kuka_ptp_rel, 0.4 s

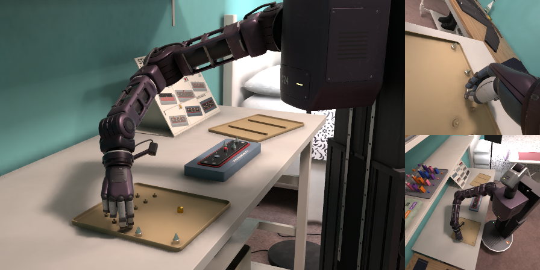R joints 67 38 -98 89 95 -36 -38, 471 -51 17, 0 0 -100, 18 98 0, 7, tips 12 29 105, 20 48 106, 5 49 105, -8 34 53, -18 33 48. Torso joints 693. Base. Camera 625 892 475, -31 -91 -27, -95 32 0

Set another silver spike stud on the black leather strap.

PTP_REL {A1 2.38, A2 1.74, A3 0.45, A4 3.56, A5 -0.67, A6 -1.77, A7 2.86}
GRIP(0.0)
SET_thumb({thumb_x -1.1, thumb_y -6.3, thumb_z 1.3})
SET_index({index_x 0.9, index_y 3.4, index_z 0.5})
SET_middle({middle_x 0.2, middle_y 2.6, middle_z 0.3})
SET_ring({ring_x 0.1, ring_y 0.9, ring_z -1.0})
SET_little({little_x -0.2, little_y 1.0, little_z -1.4})
